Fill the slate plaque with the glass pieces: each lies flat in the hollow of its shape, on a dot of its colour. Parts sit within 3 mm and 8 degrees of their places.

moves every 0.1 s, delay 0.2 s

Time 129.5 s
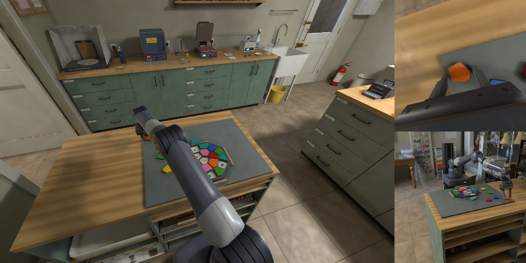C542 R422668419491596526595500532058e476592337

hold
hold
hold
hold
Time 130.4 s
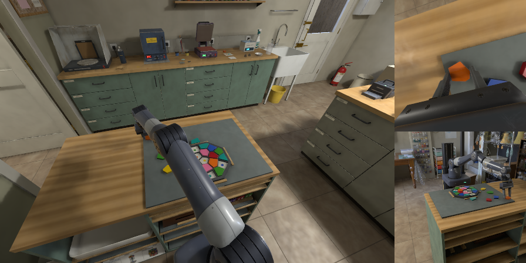C542 R423666419492596526595500532046e477590337

R537483482499522500500
R550491476499529500500
R559496471500535500500
R563499467500538499500
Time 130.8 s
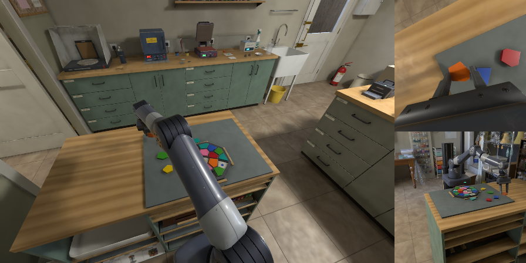C542 R432657414496596527599500513046e481577332

R565499466499539499500
R564499467499538499500
R565499466500539499500
R563501466500538499500
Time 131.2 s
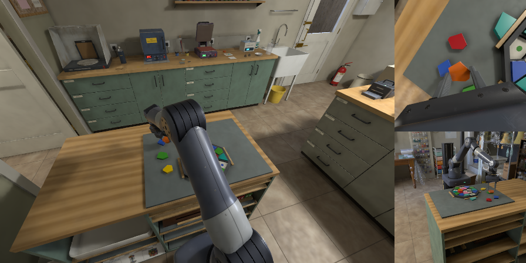C542 R461656399513596524588500453046e494556322

R561502467499537500500
R554504471499533500500
R543506476499527499500
R527507485500517499500
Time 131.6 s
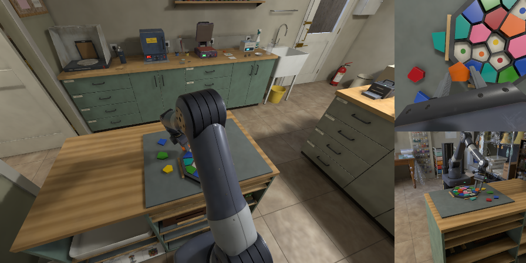C542 R488657385524596513550500413046e504548317

R514506492500509500500
R505505497
R502504499
hold
